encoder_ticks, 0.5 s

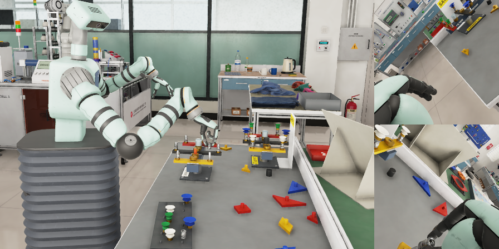R joints 38 37 -16 110 62 -129 100, 531 -274 970, 3 -2 -100, 90 -44 4, 4, tips 13 25 104, 14 47 106, 6 37 53. L joints 5 63 24 123 102 -105 45, 400 412 1038, 0 0 -100, -98 17 0, 81, tips 13 10 103, 18 -89 104, 3 -90 105. Torso joints 275. Base. Camera 252 -1683 1382, 13 96 -23, 99 -13 1
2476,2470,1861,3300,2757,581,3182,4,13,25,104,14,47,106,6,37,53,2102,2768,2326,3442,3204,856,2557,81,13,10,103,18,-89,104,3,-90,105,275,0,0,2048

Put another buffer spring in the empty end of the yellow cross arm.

2473,2472,1865,3282,2762,606,3163,0,13,37,101,15,36,102,6,37,53,2102,2768,2326,3442,3204,856,2557,81,13,10,103,18,-89,104,3,-90,105,275,0,0,2048
